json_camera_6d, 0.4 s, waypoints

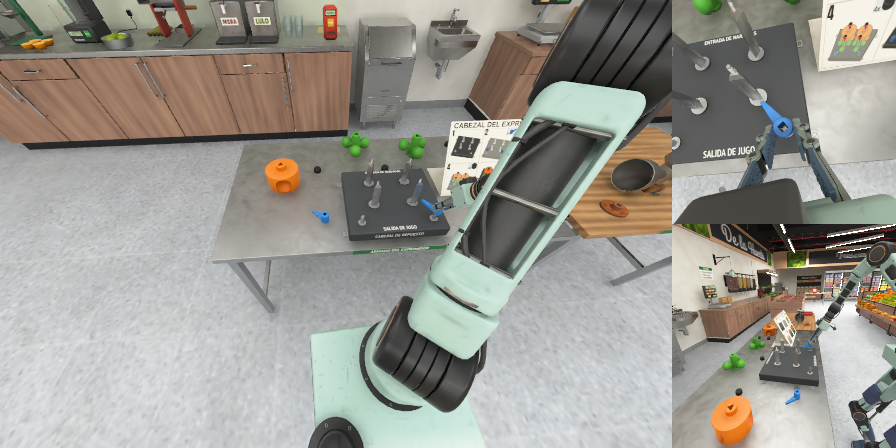R 377 -61 790, -10 14 98, 98 -16 12, 30. Base. Camera 672, 0 -61 -80
{"arm": {"position": [0.377, -0.061, 0.790], "rotation": [-0.180, -0.976, 0.123, 0.979, -0.165, 0.122], "gripper": 0.030}, "base": [0.000, 0.000, 0.000]}

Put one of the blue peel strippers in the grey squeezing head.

{"arm": {"position": [0.377, -0.046, 0.811], "rotation": [-0.182, -0.976, 0.121, 0.978, -0.167, 0.123], "gripper": 0.000}, "base": [0.000, 0.000, 0.000]}
